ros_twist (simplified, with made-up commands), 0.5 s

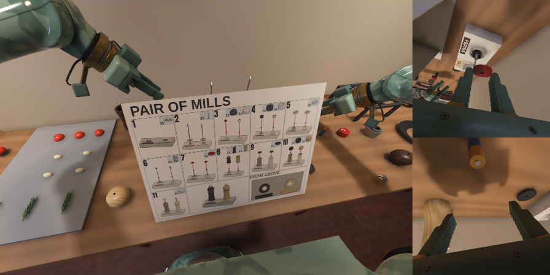R 518 -485 73, 53 31 -79, -50 87 1, 81. L 522 63 207, 17 -58 -80, 96 28 0, 25. Base. Head -9 51. Camera 165 -13 431, 63 -10 -77, -16 -99 0

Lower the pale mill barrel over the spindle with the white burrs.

right_twist: {linear: {x: 0.069, y: -0.128, z: -0.021}, angular: {x: -0.01, y: 0.00, z: -0.46}}
right_gripper: {position: 0.081}
left_twist: {linear: {x: 0.054, y: -0.208, z: 0.064}, angular: {x: 0.00, y: -0.01, z: -0.52}}
left_gripper: {position: 0.001}
cmd_vel: {linear: {x: 0.000, y: 0.000}, angular: {z: 0.000}}
head: {pan: 0.00, tilt: 0.00}
